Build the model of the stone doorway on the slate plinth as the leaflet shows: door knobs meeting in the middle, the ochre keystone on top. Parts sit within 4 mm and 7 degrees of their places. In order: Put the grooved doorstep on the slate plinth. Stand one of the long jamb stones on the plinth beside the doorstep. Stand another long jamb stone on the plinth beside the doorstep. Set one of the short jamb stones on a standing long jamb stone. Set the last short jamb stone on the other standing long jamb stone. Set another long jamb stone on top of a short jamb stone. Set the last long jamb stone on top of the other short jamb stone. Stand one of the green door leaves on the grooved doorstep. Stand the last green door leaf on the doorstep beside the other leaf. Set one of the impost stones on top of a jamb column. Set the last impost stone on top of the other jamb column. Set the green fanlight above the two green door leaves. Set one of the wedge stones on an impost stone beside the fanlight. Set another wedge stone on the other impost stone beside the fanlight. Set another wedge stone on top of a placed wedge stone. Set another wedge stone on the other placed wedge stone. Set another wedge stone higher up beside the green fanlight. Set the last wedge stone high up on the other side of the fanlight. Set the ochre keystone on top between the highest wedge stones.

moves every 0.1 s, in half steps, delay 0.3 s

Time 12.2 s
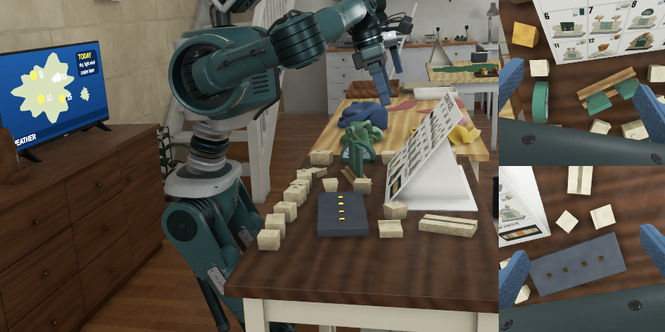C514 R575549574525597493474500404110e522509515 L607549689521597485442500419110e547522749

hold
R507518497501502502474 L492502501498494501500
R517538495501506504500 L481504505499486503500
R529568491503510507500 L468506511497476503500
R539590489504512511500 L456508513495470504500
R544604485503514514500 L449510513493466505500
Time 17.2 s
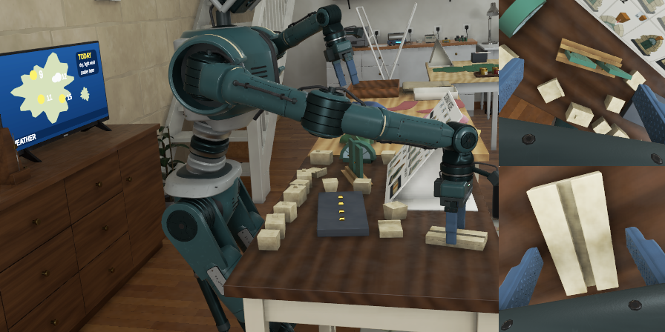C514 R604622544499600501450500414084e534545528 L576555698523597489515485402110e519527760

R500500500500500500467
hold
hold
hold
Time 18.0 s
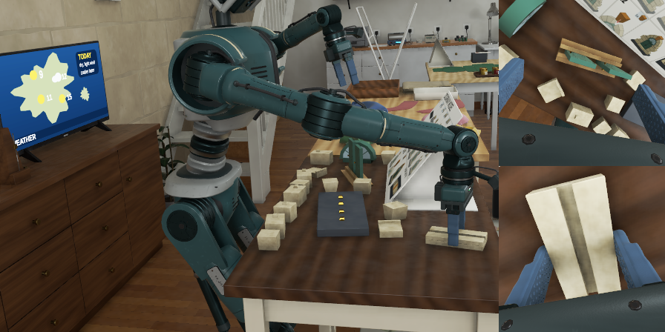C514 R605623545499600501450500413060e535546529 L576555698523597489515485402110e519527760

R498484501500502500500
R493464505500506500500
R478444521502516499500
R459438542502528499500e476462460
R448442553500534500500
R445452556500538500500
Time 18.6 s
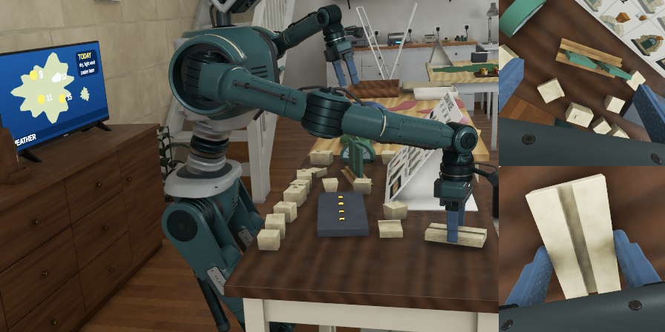C514 R604620545499600500448500414060e534544527 L576555698523597489515485402110e519527760

R441464558500540500500
R440472560501538502500
R438480561501538502500
R437486564500540500500
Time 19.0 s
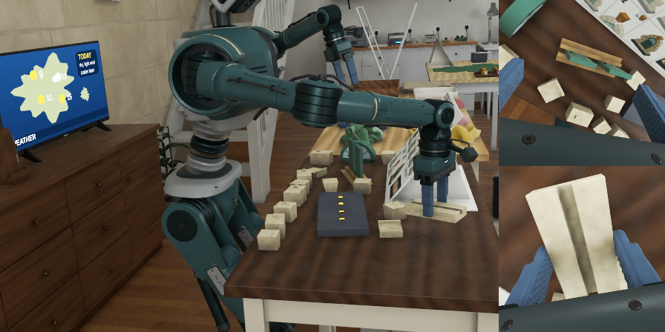C514 R594608555500600500430501429060e529538520 L576555698523597489515485402110e519527760

R435494564500540500500
R433498565501538502500
R435502564501538502500
R436506566503540501500
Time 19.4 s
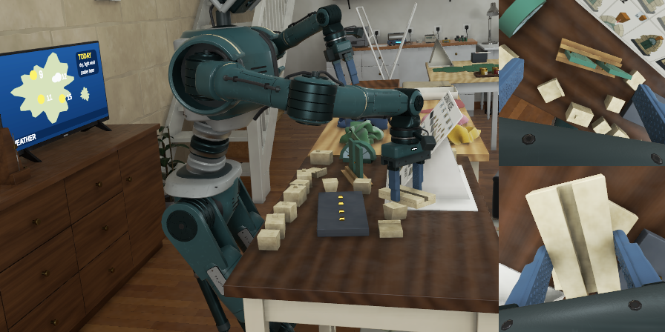C514 R581604567500600500413500451060e527536517 L576555698523597489515485402110e519527760

R437510564502538499500
R435512564500538500500e516514518
R436514562501538502500e521514526
R441516558501538502500
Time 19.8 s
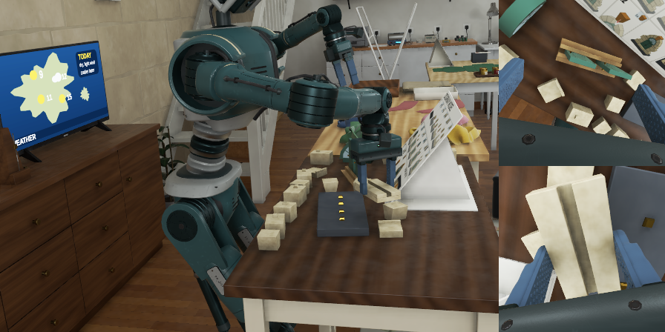C514 R568604581500600500403500477060e527538518 L576555698523597489515485402110e519527760

R454514546501530502500
R469508531500520500500
R485504517
hold
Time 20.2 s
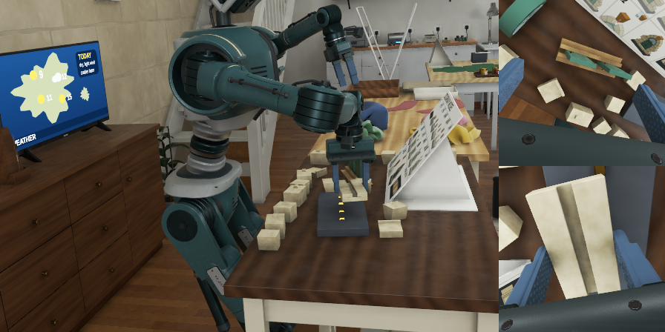C514 R554607594499600500400499505060e531542522 L576555698523597489515485402110e519527760

R500498500
hold
hold
hold
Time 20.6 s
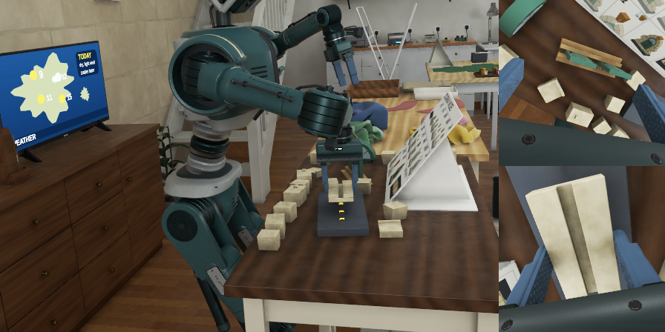C514 R550609598499600500401499514060e533544525 L576555698523597489515485402110e519527760

R500512500
R500524500
R500532500
R500532500
R500526500
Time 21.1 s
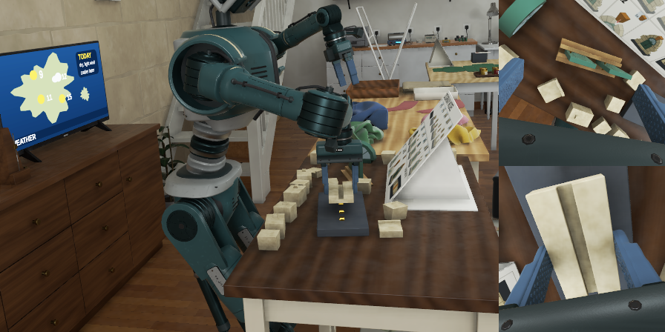C514 R550610598499600500401499514060e532544525 L576555698523597489515485402110e519527760

R500518500
R500514500
R500510500
R500506500
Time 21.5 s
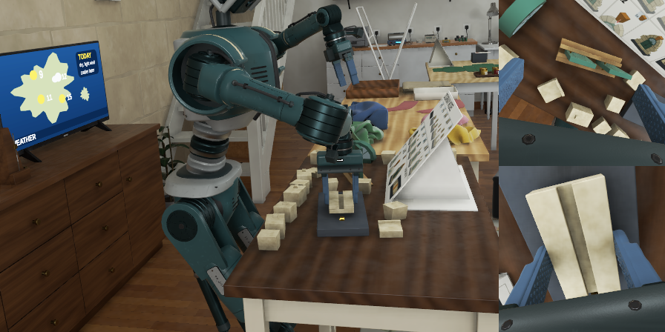C514 R550616598499600500401499514060e532548526 L576555698523597489515485402110e519527760

hold
hold
R500502500500500500522
hold
hold
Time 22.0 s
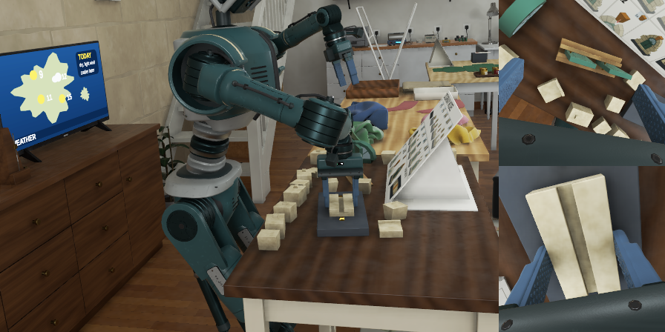C514 R550618598499600501401499513060e532549526 L576555698523597489515485402110e519527760

hold
hold
hold
R500492500
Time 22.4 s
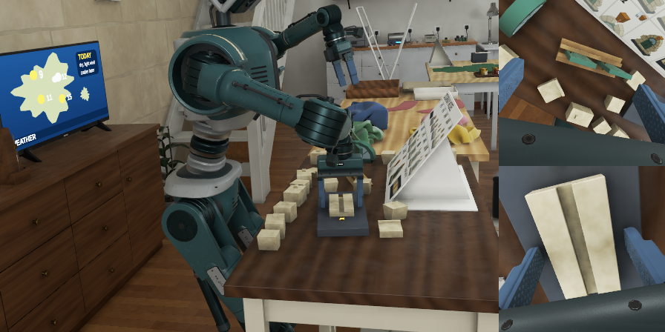C514 R550618598499600501401499513082e532549526 L576555698523597489515485402110e519527760

R500482500
R499462503
R493442509
R482444524500500500486
R464470546500502500500
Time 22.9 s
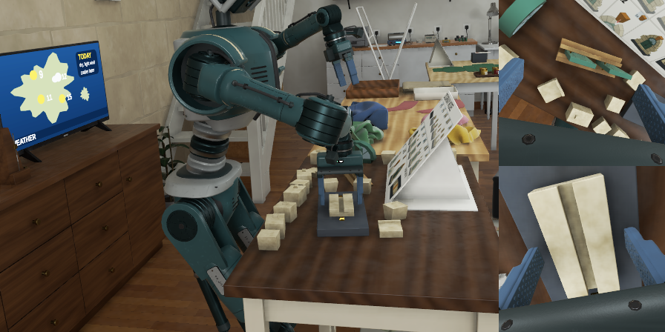C514 R550616598499600501401499513082e532548526 L576555698523597489515485402110e519527760

R458494551
R467500541
R481500523
hold
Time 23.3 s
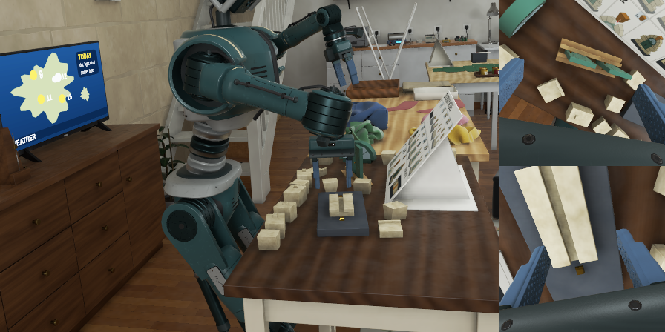C514 R545607605499600501401499514068e535545528 L576555698523597489515485402110e519527760

hold
hold
B498502497
B495507489
